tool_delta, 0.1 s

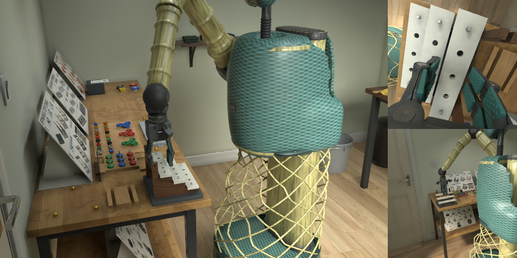R -133 595 1250, 0 100 0, -96 0 -27, 53. Base. Camera 711, -1 36 93, 100 3 0

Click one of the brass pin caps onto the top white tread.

R500500492500500500501 B500500500
